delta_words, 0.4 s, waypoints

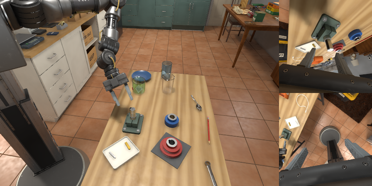R -428 175 300, 0 100 0, -82 0 -57, 110. L -76 514 588, 40 74 -54, 91 -35 20, 58. Camera 648, -1 62 78, 100 1 0

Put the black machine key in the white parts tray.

R right 1 L left 2 down 24 away 1 tipnear 13 ccw 26 tipleft 8
